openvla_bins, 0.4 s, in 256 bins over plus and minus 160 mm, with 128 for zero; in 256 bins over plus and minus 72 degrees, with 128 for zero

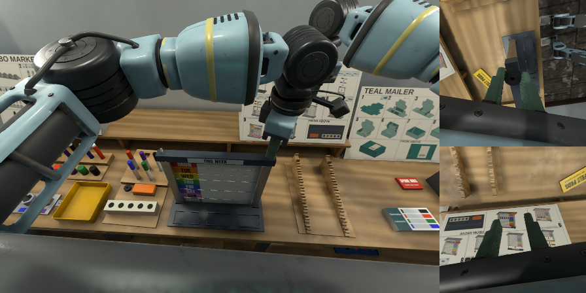R 235 -126 527, 0 67 74, -100 6 -5, 36. L 126 6 425, 0 67 74, -46 66 -60, 25. Base. Head 4 48. Camera 627, 0 -67 -74

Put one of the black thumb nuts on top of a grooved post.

128 128 128 128 128 128 84 128 133 133 128 128 128 0 128 128 128 128 128
